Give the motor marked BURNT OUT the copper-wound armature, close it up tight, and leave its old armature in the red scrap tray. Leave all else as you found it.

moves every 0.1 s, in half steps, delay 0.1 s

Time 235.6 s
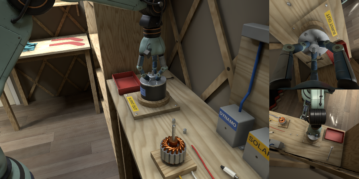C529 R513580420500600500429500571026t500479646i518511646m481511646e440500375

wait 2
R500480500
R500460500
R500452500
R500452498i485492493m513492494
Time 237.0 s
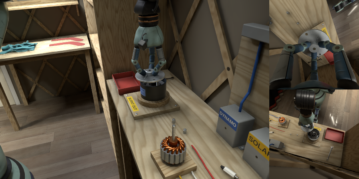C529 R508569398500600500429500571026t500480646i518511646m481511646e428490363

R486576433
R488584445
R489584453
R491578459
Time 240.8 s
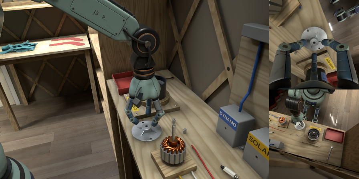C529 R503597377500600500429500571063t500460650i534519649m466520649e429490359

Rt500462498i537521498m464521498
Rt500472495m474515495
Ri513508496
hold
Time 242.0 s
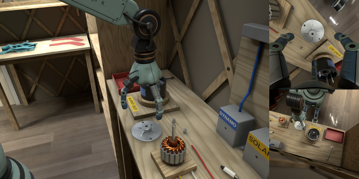C529 R505583384500600500469500595116t500433647i557533647m444532647e427489360

R512434557500594500500t500505500i490495500m510494500
R514446563500592502500t500506500i490495500m510494500
R516458569500594502500t500508500i490495500m510494500
R517472573502594502500t500508500i490494500m510494499
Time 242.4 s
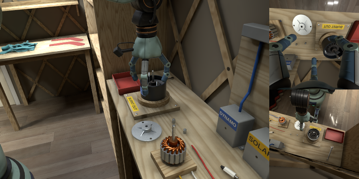C529 R507572396500600500529500596096t500439647i547527647m454526647e428490362

R519484581502594500500t500509500i490494496m510494494
R519496581500590500500t500509500i490494492m511494490
R515502573500578502500t500509500i489494487m511494488
R512506557502564500500t500511495i490494489m510495491
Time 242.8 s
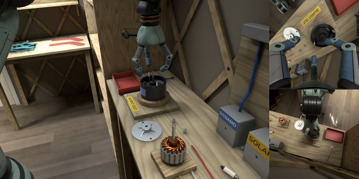C529 R511569415500600499586501550064t500452647i532519639m470517638e436497372

R508510535502548500500t500512491i491494493m509495495
R503512516502532500500t500511488i491494497m509495498
R502510504500516500500t500513490i495497499m505497499
R500504500500506500500t500510494i495498500m504497500
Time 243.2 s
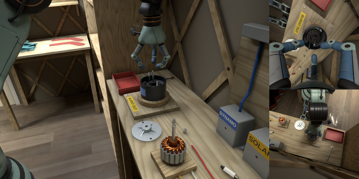C529 R513571420500600500597500526038t500467635i521512632m480512633e439499375

Rt500508497i497499500
Rt500505499
Rt500504500m501500500
Rt500504500
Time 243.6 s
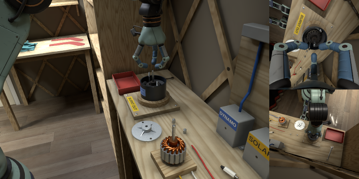C529 R512571420500600500597500526029t500476632i519511632m481510633e439499375

R500502500t500504499i498499499m503499498
R500514500t500501500i500499500m501500500
R500526500t500503499i495497498m505497498
R502530500t500500501i500500501m499500501
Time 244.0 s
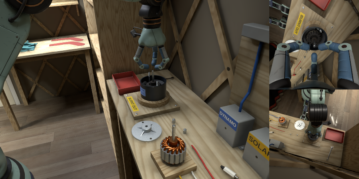C529 R512574420500600500597500526024t500479632i517510632m483510632e439500375

R502530500
R500532500
R500530500
R500528500
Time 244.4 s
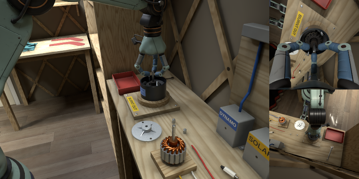C529 R513580420500600500597500526025t500479633i518510633m483510633e440500375

R500524500
R500514500
hold
hold
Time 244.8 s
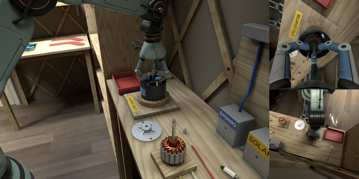C529 R513584420500600500597500526025t500479633i518510633m482510633e441501375

hold
Rt500505500i495497500m504498500
R498500500
Rt500505500m505497500
Rt500504500i495497500m505497500
Rt500504500i495497500m505497500
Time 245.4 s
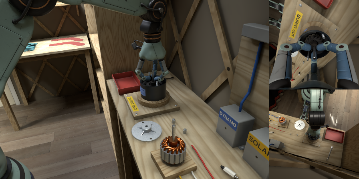C529 R512584420500600500597500526015t500484633i513508633m486508633e440501375

Rt500504500i495497500m505497500
Rt500505500i495497500m505497500
Rt500505500i500500499m502499500
Rt500503500i500500499m500500499
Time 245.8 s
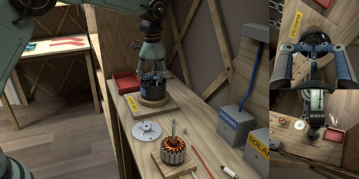C529 R512584420500600500597500526005t500489633i509505634m491505634e440501375

Rt500505496i490495493m509495493
Rt500510491i482489485m517490485
Rt500514487i477487478m522487479
Ri479488480m521489480
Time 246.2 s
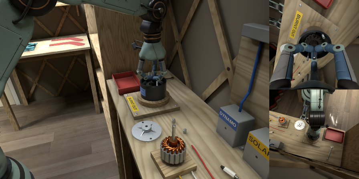C529 R513584420500600500597500526002t500491632i508505633m492504632e440501375

hold
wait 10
R500496498
hold
hold
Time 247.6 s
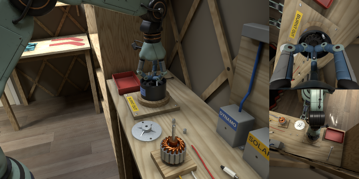C529 R513584420500600500597500526002t500491632i508505633m492504632e440501375

hold
R500492500
R500486500
R498474500
R498460500
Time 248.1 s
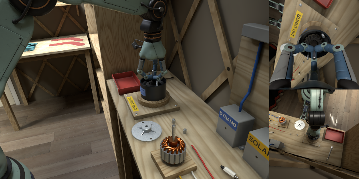C529 R513582420500600500597500526002t500491632i508505633m492504633e440501375

R498440500
R500428500
R500428498
R500430498
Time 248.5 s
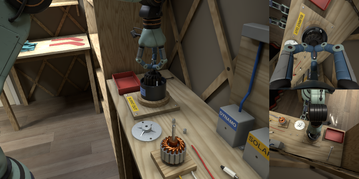C529 R513569420500600500597500526002t500491632i508505633m492504633e438499374

R498432500m522490480
R498438502500502500500
R496452506500512500500
R491468513500526500500
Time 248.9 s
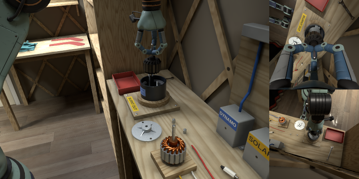C529 R512557421500600500598500522002t500491632i508505633m492504633e438499375

R480480535500544500500
R468488558500560500500i478489479
R459494578500574500500
R454498589500584502500
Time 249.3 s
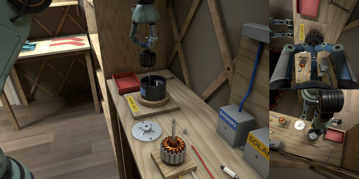C529 R506555432500600500598500480002t500491632i508505633m492504633e437500379

R450502593500590502500
R450510591500592500500
R452522587502594500500
R455536583502594500500
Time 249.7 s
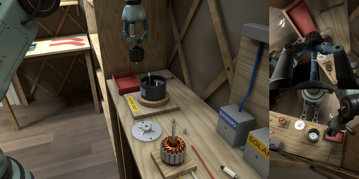C529 R496558452500600500563500423002t500491632i508505633m492504633e436504389

R459550576500590502500
R466554562500582500500
R473550548502570500500
R480540537502552500500
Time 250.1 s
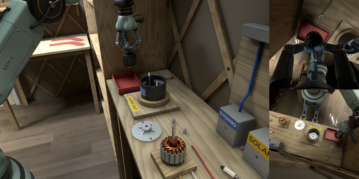C529 R488571466500600500507500400002t500491632i508505633m492504633e435509397

R486532523502534500500
R493524514500518500500
R498508504500508500500
hold
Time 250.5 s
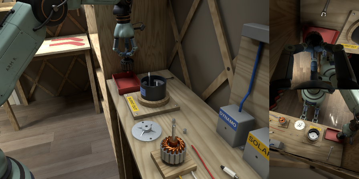C529 R486577470500600500490500401002t500491632i508505633m492504633e435511400

hold
hold
R498508500
R498520500
